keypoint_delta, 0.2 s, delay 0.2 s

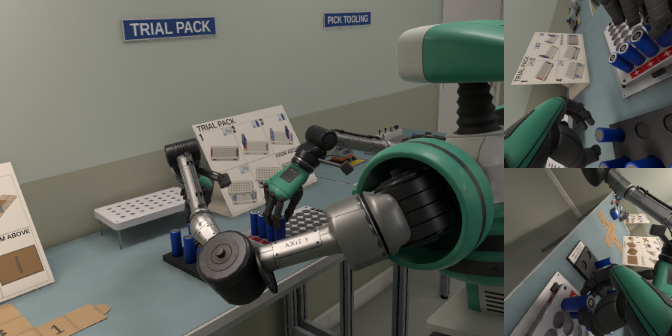R 42 444 1084, -21 95 22, -72 0 -69, 18, tips 15 30 124, 24 64 125, 6 63 125, -10 42 56, -22 42 51. L -171 425 1110, -34 93 16, -41 0 -91, 32, tips 15 -23 124, 24 -70 125, 6 -70 125, -10 -40 66, -22 -39 59. Base. Camera 529, -2 27 96, 100 6 0

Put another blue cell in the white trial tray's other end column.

R500506499490501490511501510t502517495i498491497m499491497r500500500l500500500 L500500500498500496502500504t499499500i500501500m500500500r500500500l501500500 B500500500
